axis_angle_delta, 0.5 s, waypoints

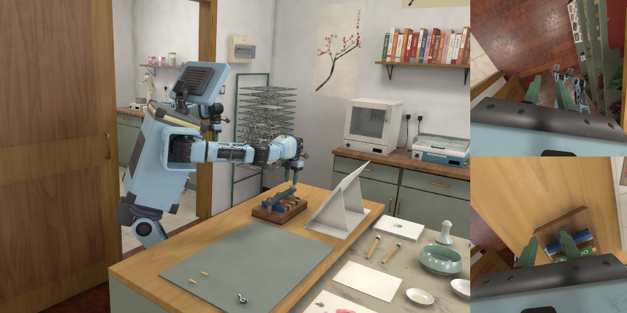R 640 -130 122, -1 1 -100, 36 -93 -1, 45. L 342 308 240, 0 0 -100, 1 -100 0, 30. Base. Camera -267 -1772 742, 33 91 -26, 94 -33 4

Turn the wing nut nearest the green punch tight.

right position: -3.0 -3.4 -0.1; rotation: -0.03 -0.04 1.00 14.5; gripper: 4.6
left position: 0.0 -0.1 0.0
base: 0.0 0.0 0.0
